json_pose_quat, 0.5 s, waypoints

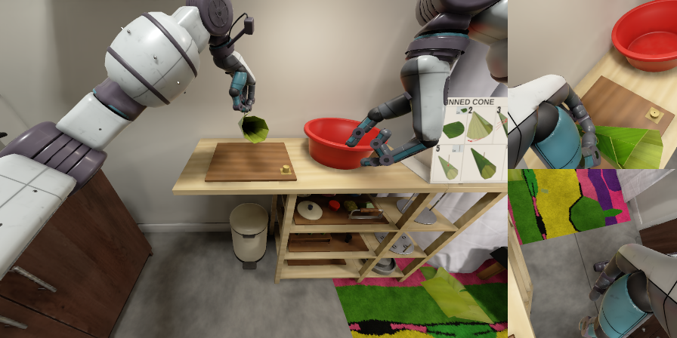R 587 -234 223, 33 48 -81, -70 -45 -56, 15, tips 22 33 153, 23 83 155, 9 54 93. L 822 33 231, -24 0 -97, -89 40 22, 0, tips 24 -49 132, 28 -66 135, 9 -56 78. Base. Head 0 36. Camera 266 0 403, 81 0 -58, 0 -100 0
{"right": {"position": [0.587, -0.234, 0.223], "rotation": [0.305, -0.850, 0.427, -0.042], "gripper": 0.015, "thumb": [0.022, 0.033, 0.153], "index": [0.023, 0.083, 0.155], "middle": [0.009, 0.054, 0.093]}, "left": {"position": [0.822, 0.033, 0.231], "rotation": [0.103, 0.542, -0.831, -0.067], "gripper": 0.000, "thumb": [0.024, -0.049, 0.132], "index": [0.028, -0.066, 0.135], "middle": [0.009, -0.056, 0.078]}, "base": [0.000, 0.000, 0.000], "head": [0.000, 0.620]}

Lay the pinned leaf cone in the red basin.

{"right": {"gripper": 0.016, "middle": [0.009, 0.054, 0.092]}, "left": {"position": [0.821, 0.033, 0.231], "thumb": [0.025, -0.054, 0.130], "index": [0.028, -0.061, 0.132]}, "base": [0.037, -0.023, -0.075]}
